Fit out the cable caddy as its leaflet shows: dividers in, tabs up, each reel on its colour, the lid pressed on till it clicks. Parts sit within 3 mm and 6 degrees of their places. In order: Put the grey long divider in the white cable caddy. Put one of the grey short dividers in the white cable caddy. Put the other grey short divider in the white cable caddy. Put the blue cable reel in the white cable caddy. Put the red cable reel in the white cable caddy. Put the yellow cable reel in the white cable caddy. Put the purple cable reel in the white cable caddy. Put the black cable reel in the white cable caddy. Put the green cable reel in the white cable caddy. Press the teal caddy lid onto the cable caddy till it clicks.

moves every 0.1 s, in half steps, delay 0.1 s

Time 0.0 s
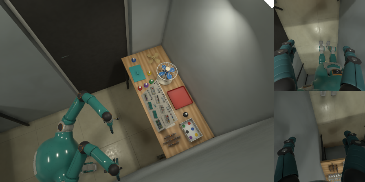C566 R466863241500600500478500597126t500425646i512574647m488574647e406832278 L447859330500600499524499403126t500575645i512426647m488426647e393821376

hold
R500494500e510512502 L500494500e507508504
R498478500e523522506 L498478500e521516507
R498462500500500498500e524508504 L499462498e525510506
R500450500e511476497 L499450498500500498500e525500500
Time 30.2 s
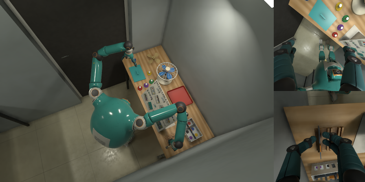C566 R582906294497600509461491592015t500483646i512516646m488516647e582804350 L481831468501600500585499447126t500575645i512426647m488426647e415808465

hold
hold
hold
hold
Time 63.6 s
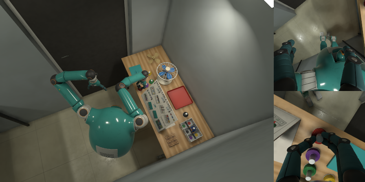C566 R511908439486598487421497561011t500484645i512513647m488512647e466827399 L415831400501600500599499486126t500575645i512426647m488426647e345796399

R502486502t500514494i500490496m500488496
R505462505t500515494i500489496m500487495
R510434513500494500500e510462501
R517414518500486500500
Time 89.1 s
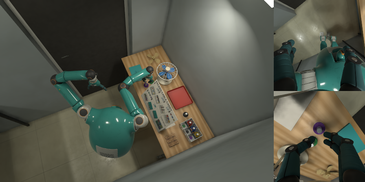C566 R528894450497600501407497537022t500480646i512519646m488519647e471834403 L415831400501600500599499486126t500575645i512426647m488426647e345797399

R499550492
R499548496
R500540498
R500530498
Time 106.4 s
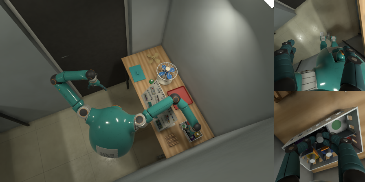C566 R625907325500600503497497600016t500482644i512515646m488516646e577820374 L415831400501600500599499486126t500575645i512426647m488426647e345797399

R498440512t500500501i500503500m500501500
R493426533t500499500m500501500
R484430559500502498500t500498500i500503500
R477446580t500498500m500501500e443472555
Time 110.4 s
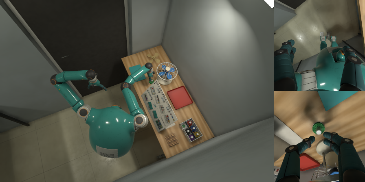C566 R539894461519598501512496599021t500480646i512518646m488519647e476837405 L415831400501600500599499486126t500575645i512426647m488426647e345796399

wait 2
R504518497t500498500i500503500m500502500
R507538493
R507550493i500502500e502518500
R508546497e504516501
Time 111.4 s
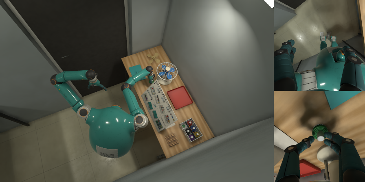C566 R541907459519598501512497599025t500478646i512521646m488520647e477843406 L415831400501600500599499486126t500575645i512426647m488426647e345797399

hold
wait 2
Rt500506500i500495500m500494500
hold
Rm500494500
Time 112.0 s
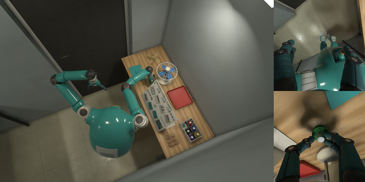C566 R541908459519598501511496599021t500481646i512519646m488518647e477843406 L415831400501600500599499486126t500575645i512426647m488426647e345797399

Rt500505500i500495500m500495500
Rt500504500i500495500
Rt500501499i500499500m500498499
Rt500508496i500495498m500493497
Rt500515493i500490496m500488495
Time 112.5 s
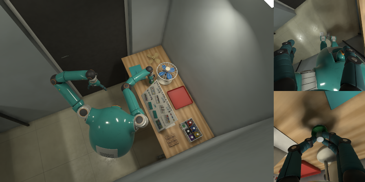C566 R541907459519598501511496599013t500485646i512515647m488514647e477843406 L415831400501600500599499486126t500575645i512426647m488426647e345797399

R498486500t500517492i500489495m500487494
R492462501i500488495m500487495
R488432504500504498500
R486408502498514500500t500516493i500487495m500487495
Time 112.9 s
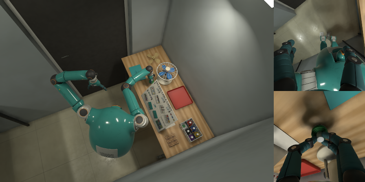C566 R540904460519598502511496599009t500487645i512514646m488512646e477841405 L415831400501600500599499486126t500575645i512426647m488426647e345797399

R488394502500520502500
R494390499500524500500
R503392495498524500500
R513392492498524500500e525438502
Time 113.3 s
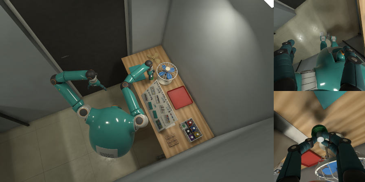C566 R538882460519598499525496597009t500487645i512514646m488512646e476831405 L415831400501600500599499486126t500575645i512426647m488426647e345796399

R524394486500526502500
R538402480500524502500
R552414470500524500500
R565426458500526500500
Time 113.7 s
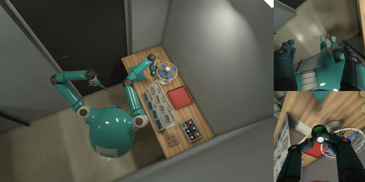C566 R543859457518598495542497591009t500487645i512514646m488512646e483819406 L415831400501600500599499486126t500575645i512426647m488426647e345796399

R571446445500526500500
R577470434500524500500t500515493i500488495m500488495
R576490428500524500500
R574504423500524500500e529488504
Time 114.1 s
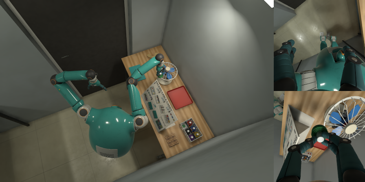C566 R558847445516598492559496581009t500487645i512514646m488512646e491812406 L415831400501600500599499486126t500575645i512426647m488426647e344796399

R571516419500524500500
R567524418500526500500
R563528416500526500500
R560530414500524500500
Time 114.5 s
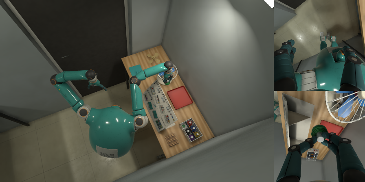C566 R573850427514599490573497568009t500487645i512514646m488512646e498811407 L415831400501600500599499486126t500575645i512426647m488426647e344796399

R556532413500524500500
R552534410500526500500e537506505
R549532408500526498500e541500502
R547532406500526500500
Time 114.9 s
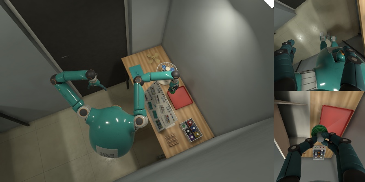C566 R586857407511599488585497553009t500487645i512514646m488512646e506813409 L415831400501600500599499486126t500575645i512426647m488426647e344796399

R543532407500526500500
R543530405500526500500
R542528403500524500500
R542528403500524500500e566506493
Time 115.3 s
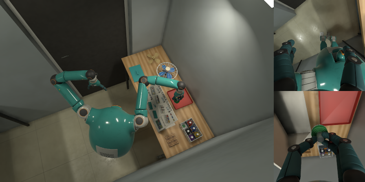C566 R595864386508599487594497535009t500487645i512514646m488512646e517815409 L415831400501600500599499486126t500575645i512426647m488426647e344796399

R543530405500526498500e571506488
R545532405500526500500e576508483
R545532405500526500500e583510476
R543530405500526500500e583510470
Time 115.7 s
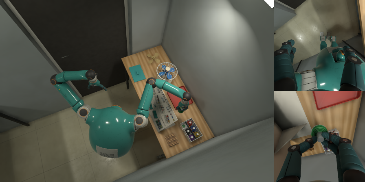C566 R604871365505599486599497516009t500487645i512514646m488512646e534816406 L415831400501600500599499486126t500575645i512426647m488426647e344797399

R541532403500526498500e580512466
R537532404500526498500e579514460
R528534401500526500500i500487494e575514457
R518532400500526500500e572514451
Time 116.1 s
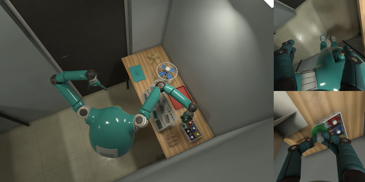C566 R613878344503599485600497496009t500487645i512514646m488512646e552819398 L415832400501600500599499486126t500575645i512426647m488426647e344797399

R509530410500522498500e556510457
R502522431500516498500
R498514460500510500500
R497506482
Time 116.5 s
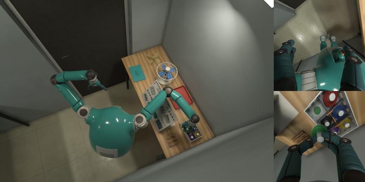C566 R615884324500599485598497479009t500487645i512514646m488512646e565821389 L415831399501600500599499486126t500575645i512426647m488426647e345797399

hold
hold
hold
B505500500
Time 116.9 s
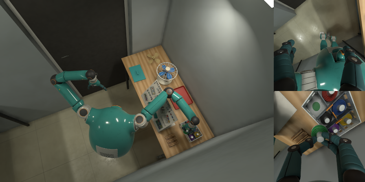C566 R615885322500599485597497478009t500487645i512514646m488512646e566821387 L415831400501600500599499486126t500575645i512426647m488426647e345797399

B517501499
B531501498
B540501498
B540501498
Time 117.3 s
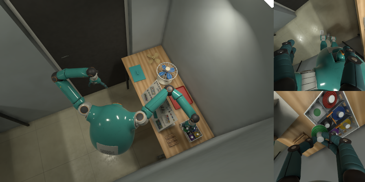C566 R616885330500599486597497477009t500487645i512514646m488512646e567821394 L416831408501600501599499485126t500575645i512426647m488426647e346796406

B530500498
B513500499
hold
hold
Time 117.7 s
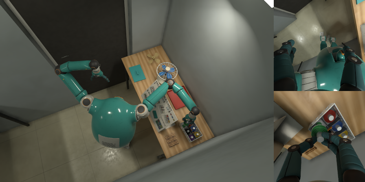C566 R618885342500599485597497477009t500487645i512514646m488512646e569821406 L419832421501600500599499485126t500575645i512426647m488426647e348797420

hold
hold
hold
hold
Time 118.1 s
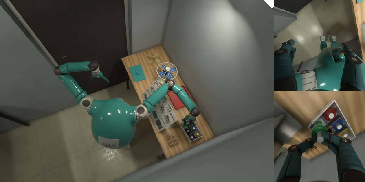C566 R617885340500599485597497477009t500487645i512514646m488512646e569821405 L418832419501600500599499485126t500575645i512426647m488426647e348797419

hold
R500510500
R500522500
R500524500
